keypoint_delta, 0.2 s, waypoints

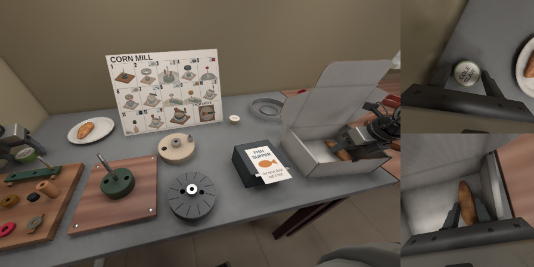R 492 385 348, -4 94 34, 99 0 10, 35. L -593 387 328, -14 96 26, 88 0 48, 69. Base. Camera 410, 0 67 74, 100 0 0

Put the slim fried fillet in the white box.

R500500500491500499509500501 L500500500486500492514500508 B500500500
